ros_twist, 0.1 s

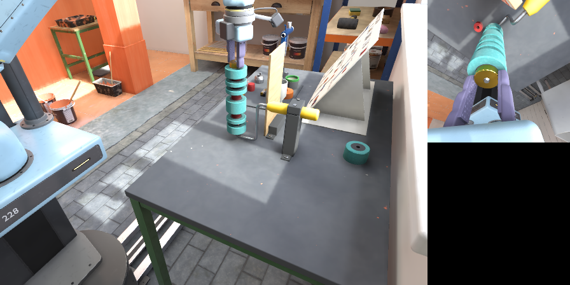R 492 434 234, 0 0 -100, 84 -54 0, 31. Camera 759 -153 452, -42 70 -58, 87 48 -5

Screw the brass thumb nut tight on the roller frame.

twist: {linear: {x: -0.003, y: -0.009, z: 0.000}, angular: {x: 0.03, y: -0.01, z: -0.27}}
gripper: {position: 0.042}
